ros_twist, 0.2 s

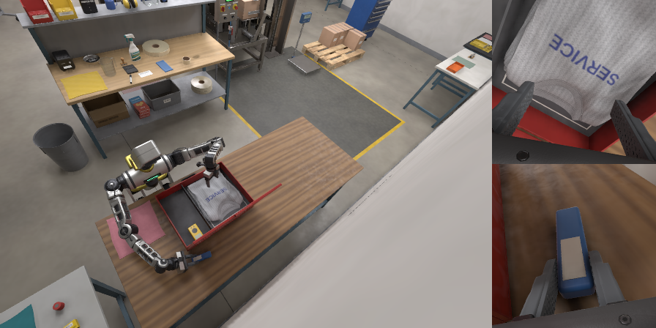R 679 -26 25, 27 83 -48, 96 -25 11, 34. L 364 303 212, 17 0 -99, -35 93 -6, 85. Base. Camera 1020 -156 1512, -40 45 -80, 62 78 13

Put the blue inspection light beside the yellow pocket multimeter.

right_twist: {linear: {x: -0.008, y: -0.036, z: 0.023}, angular: {x: 0.00, y: 0.00, z: 0.00}}
right_gripper: {position: 0.000}
left_twist: {linear: {x: 0.000, y: 0.000, z: 0.000}, angular: {x: 0.00, y: 0.00, z: 0.00}}
left_gripper: {position: 0.085}
cmd_vel: {linear: {x: 0.000, y: 0.000}, angular: {z: 0.00}}
